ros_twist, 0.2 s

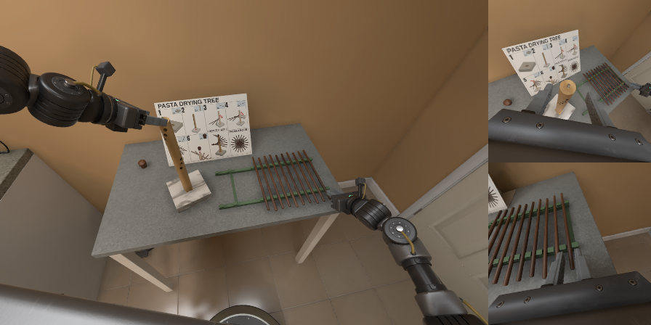R 627 -287 54, 75 27 -60, 33 -94 -1, 20. L 552 326 415, 70 -31 -64, -41 -91 0, 63. Base. Head 8 48. Camera 128 11 745, 66 9 -74, 14 -99 0

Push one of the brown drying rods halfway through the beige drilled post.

right_twist: {linear: {x: 0.015, y: 0.007, z: -0.016}, angular: {x: 0.00, y: 0.00, z: 0.00}}
right_gripper: {position: 0.020}
left_twist: {linear: {x: 0.017, y: -0.002, z: -0.016}, angular: {x: 0.00, y: 0.00, z: 0.00}}
left_gripper: {position: 0.063}
cmd_vel: {linear: {x: 0.000, y: 0.000}, angular: {z: 0.00}}
head: {pan: 0.00, tilt: 0.00}
